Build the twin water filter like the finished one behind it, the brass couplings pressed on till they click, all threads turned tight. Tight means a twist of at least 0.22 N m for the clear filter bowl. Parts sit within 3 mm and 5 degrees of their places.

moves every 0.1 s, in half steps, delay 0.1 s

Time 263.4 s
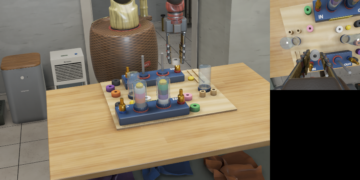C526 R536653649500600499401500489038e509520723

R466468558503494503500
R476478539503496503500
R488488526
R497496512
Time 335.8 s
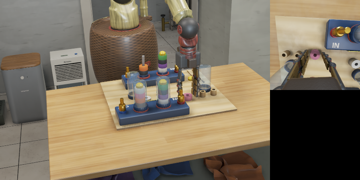C526 R548682617500600500405500469052e519549695

R502508500
hold
hold
R504504499500500500484
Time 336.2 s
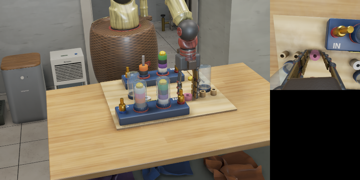C526 R547683617500600500405500469052e519550694

hold
hold
hold
hold
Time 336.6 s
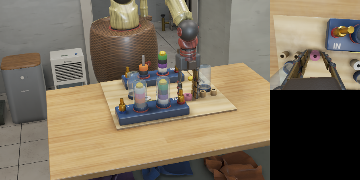C526 R547684617500600500405500469051e519550694

hold
hold
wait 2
R502502500501500502497
R502502500501500502497
